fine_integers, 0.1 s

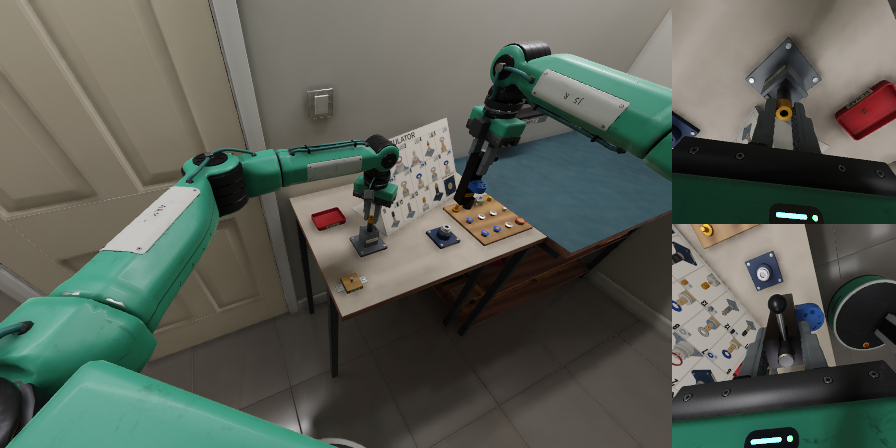R 755 -155 308, 0 0 -100, -87 -49 0, 32. L 716 77 118, 0 1 -100, 23 97 1, 18. Base. Camera 138 22 625, 70 20 -68, 27 -96 0
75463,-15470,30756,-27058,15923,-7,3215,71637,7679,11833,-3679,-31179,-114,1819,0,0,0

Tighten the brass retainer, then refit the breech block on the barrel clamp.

75425,-15452,30918,-27059,15923,-17,2144,71662,7627,11832,-6248,-30764,-117,832,-6,2,2
